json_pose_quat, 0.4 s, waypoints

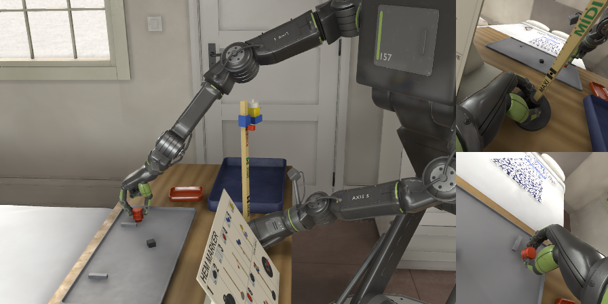R 568 -473 36, -1 -1 -100, 73 -68 0, 23, tips 16 27 124, 23 65 125, 7 65 126, -10 40 60, -21 40 54. L 392 -189 33, -5 -79 -61, -100 5 1, 29, tips 14 -24 124, 25 -67 125, 6 -69 125, -10 -43 56, -22 -42 51. Base. Camera 1097 785 712, -52 -78 -35, -83 56 -3
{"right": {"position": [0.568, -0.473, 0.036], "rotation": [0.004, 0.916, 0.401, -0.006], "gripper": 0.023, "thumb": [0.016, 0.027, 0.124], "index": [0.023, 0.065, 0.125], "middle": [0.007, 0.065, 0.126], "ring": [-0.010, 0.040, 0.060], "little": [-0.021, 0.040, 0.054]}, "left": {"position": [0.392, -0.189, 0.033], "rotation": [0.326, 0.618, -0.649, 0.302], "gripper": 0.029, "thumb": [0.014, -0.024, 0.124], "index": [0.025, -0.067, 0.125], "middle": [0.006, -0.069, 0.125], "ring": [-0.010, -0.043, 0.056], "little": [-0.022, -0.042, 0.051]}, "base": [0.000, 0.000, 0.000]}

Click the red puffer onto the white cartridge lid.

{"right": {"position": [0.565, -0.470, 0.056], "rotation": [0.004, 0.918, 0.396, -0.005], "gripper": 0.008, "thumb": [0.016, 0.037, 0.122], "index": [0.023, 0.060, 0.124], "middle": [0.006, 0.058, 0.124], "ring": [-0.010, 0.040, 0.058], "little": [-0.021, 0.040, 0.051]}, "left": {"position": [0.391, -0.189, 0.031], "rotation": [0.326, 0.618, -0.649, 0.301], "gripper": 0.014, "thumb": [0.015, -0.055, 0.113], "index": [0.022, -0.049, 0.118], "middle": [0.006, -0.054, 0.120], "ring": [-0.011, -0.044, 0.055]}}
